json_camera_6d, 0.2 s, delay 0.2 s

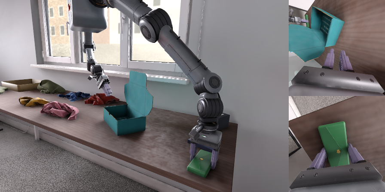R 218 241 638, -3 97 23, -81 -16 56, 65. L -241 -18 1155, 49 81 -33, -50 57 65, 22. Base. Camera 387, 4 -97 -23
{"right": {"position": [0.218, 0.241, 0.638], "rotation": [-0.581, 0.167, -0.797, -0.814, -0.160, 0.559], "gripper": 0.065}, "left": {"position": [-0.241, -0.018, 1.155], "rotation": [-0.716, 0.153, -0.681, -0.500, 0.569, 0.653], "gripper": 0.022}, "base": [0.000, 0.000, 0.000]}

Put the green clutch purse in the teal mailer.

{"right": {"position": [0.219, 0.198, 0.628], "rotation": [-0.580, 0.167, -0.797, -0.814, -0.159, 0.559], "gripper": 0.063}, "left": {"position": [-0.241, -0.018, 1.155], "rotation": [-0.716, 0.153, -0.681, -0.500, 0.569, 0.653], "gripper": 0.022}, "base": [0.000, 0.000, 0.000]}
